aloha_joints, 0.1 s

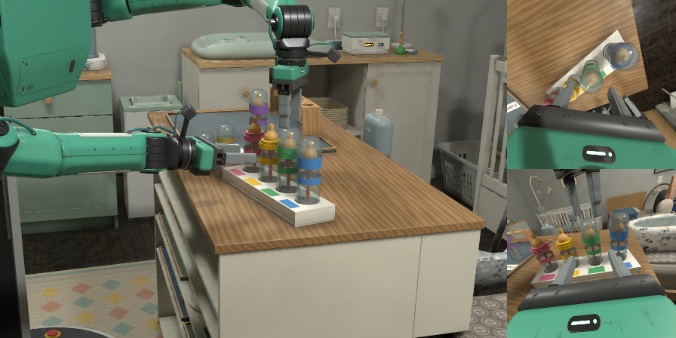R joints 59 39 -92 110 -36 -27 -81, 604 9 974, 67 73 -14, 74 -67 0, 64. L joints 99 21 -106 77 -79 80 53, 682 94 1039, 0 0 -100, -1 -100 0, 65. Torso joints 696. Base. Camera 1116 -1316 1385, -33 90 -30, 94 35 1
[1.732, 0.373, -1.849, 1.351, -1.378, 1.388, 0.926, 0.59, 1.031, 0.679, -1.608, 1.914, -0.622, -0.464, -1.405, 0.58, 0.696, 0.000, 0.000, 0.000]

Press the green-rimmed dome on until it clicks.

[1.731, 0.372, -1.849, 1.350, -1.378, 1.388, 0.925, 0.59, 1.031, 0.679, -1.608, 1.914, -0.622, -0.464, -1.405, 0.58, 0.696, 0.000, 0.000, 0.000]
